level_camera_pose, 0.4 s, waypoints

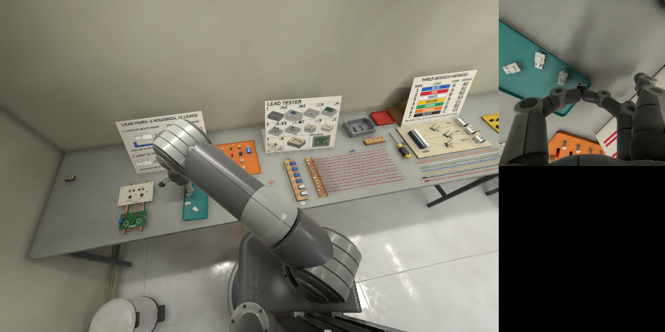R -327 941 466, -4 100 5, -63 -7 78, 0, tips 0 -13 158, 30 100 175, 0 9 160, -30 98 176. Base. Camera 987, 0 85 53, 100 0 0
R418735367496600505437493578000t500500500i500500500m500500500r500500500 B500500500

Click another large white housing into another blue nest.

R433725367498600507467493594000t500508495m500489493
